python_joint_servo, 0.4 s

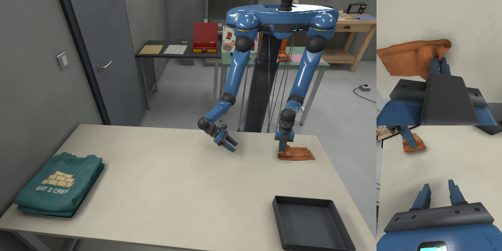R joints 29 20 78 59 -104 90, 553 -269 56, 26 81 -53, 95 -30 0, 45. L joints -27 21 90 -7 -104 10, 538 9 36, 17 6 -98, -26 -96 -10, 8. Torso joints 596. Base. Camera 1444 -433 907, -78 -9 -62, -9 100 -3
right.servo_j([0.512, 0.341, 1.359, 1.025, -1.809, 1.571])
right.gripper.move(0.045)
left.servo_j([-0.480, 0.365, 1.577, -0.131, -1.816, 0.168])
left.gripper.move(0.008)
torso.move(0.596)
base.move(0.000, 0.000, 0.000)

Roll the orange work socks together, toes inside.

left.servo_j([-0.363, 0.320, 1.701, 0.056, -1.826, 0.170])
